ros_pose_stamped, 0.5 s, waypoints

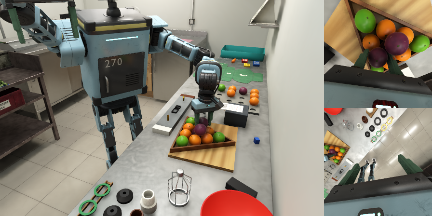R 529 -373 517, 9 0 -100, 0 -100 0, 110. L 547 173 80, 0 0 -100, -29 -96 0, 52. Base. Camera 1134 -448 608, -73 49 -47, 56 83 0
right_pose: {position: {x: 0.5291, y: -0.3726, z: 0.5169}, orientation: {x: -0.999, y: 0.000, z: -0.045, w: 0.001}}
right_gripper: {position: 0.1100}
left_pose: {position: {x: 0.5466, y: 0.1728, z: 0.0800}, orientation: {x: 0.989, y: -0.147, z: -0.002, w: 0.001}}
left_gripper: {position: 0.0520}
base: {forward: 0.0000, left: 0.0000, turn_left: 0.000}

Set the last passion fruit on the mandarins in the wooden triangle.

right_pose: {position: {x: 0.5291, y: -0.3725, z: 0.5169}, orientation: {x: -0.999, y: 0.000, z: -0.045, w: 0.001}}
left_pose: {position: {x: 0.5470, y: 0.1730, z: 0.0804}, orientation: {x: 0.989, y: -0.149, z: -0.003, w: 0.001}}
left_gripper: {position: 0.0659}
base: {forward: 0.0002, left: 0.0000, turn_left: 0.000}
